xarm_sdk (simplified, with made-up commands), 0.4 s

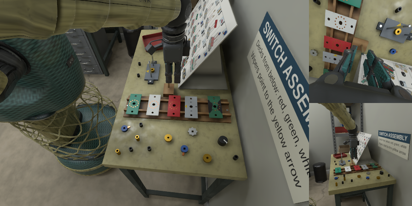R 642 -105 92, 0 1 -100, 5 100 1, 30. Camera 643 -550 521, -11 59 -80, 99 7 -8
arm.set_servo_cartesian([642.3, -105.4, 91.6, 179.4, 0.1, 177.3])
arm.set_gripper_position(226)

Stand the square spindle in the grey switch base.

arm.set_servo_cartesian([642.6, -105.7, 91.5, 179.4, 0.1, 177.3])
arm.set_gripper_position(0)
